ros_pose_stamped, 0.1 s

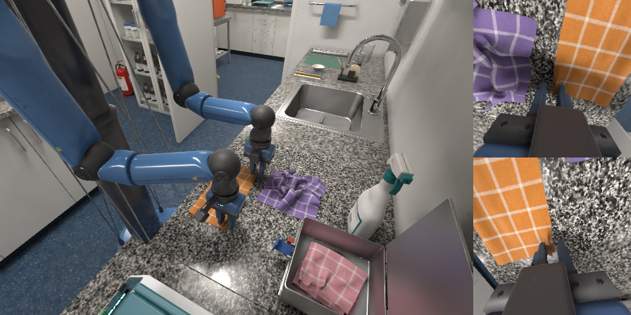R 457 -113 20, 0 0 -100, 100 -8 0, 24. L 476 117 20, 0 0 -100, -100 7 0, 24. Base. Camera 614 -431 580, -28 70 -66, 93 38 1
right_pose: {position: {x: 0.4569, y: -0.1132, z: 0.0200}, orientation: {x: 0.734, y: 0.679, z: 0.000, w: 0.002}}
right_gripper: {position: 0.0237}
left_pose: {position: {x: 0.4758, y: 0.1174, z: 0.0198}, orientation: {x: 0.680, y: -0.733, z: 0.002, w: 0.001}}
left_gripper: {position: 0.0238}
base: {forward: 0.0000, left: 0.0000, turn_left: 0.000}

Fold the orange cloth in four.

right_pose: {position: {x: 0.4692, y: -0.1139, z: 0.0306}, orientation: {x: 0.734, y: 0.679, z: 0.001, w: 0.003}}
right_gripper: {position: 0.0306}
left_pose: {position: {x: 0.4880, y: 0.1167, z: 0.0304}, orientation: {x: 0.680, y: -0.733, z: 0.003, w: 0.000}}
left_gripper: {position: 0.0308}
base: {forward: 0.0002, left: 0.0000, turn_left: 0.000}
